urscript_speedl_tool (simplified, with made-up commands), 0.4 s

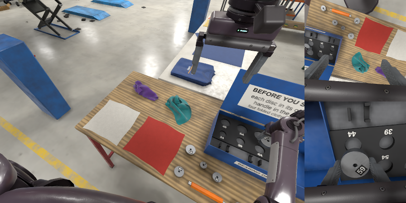R 543 618 292, 7 99 13, -88 0 48, 57. L 163 208 274, 0 100 0, -96 0 30, 110. Base. Head 17 49. Camera 758, 0 75 66, 100 0 0

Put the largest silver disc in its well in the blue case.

right: speedl(in_tool([-0.135, -0.011, 0.053, 0.00, 0.31, 0.00]), a=5)
right: rq_move(147)
left: speedl(in_tool([-0.001, -0.001, 0.000, 0.00, 0.00, 0.00]), a=5)
left: rq_move(0)
set_base([0.000, 0.000, 0.000])
set_head([0.00, 0.00])
